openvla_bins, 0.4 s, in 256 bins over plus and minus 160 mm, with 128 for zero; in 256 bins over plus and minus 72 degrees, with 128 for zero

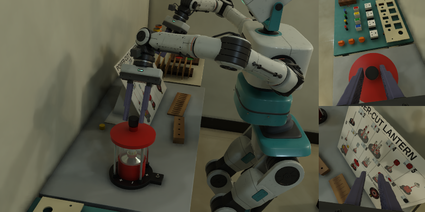R 5 -244 1655, -49 86 12, -58 -43 69, 30. L -82 39 1145, -17 98 -5, -98 -16 14, 40. Base. Camera 819, 7 -88 -48

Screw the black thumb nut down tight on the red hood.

128 128 128 128 128 128 60 128 128 128 148 107 115 81 128 128 128
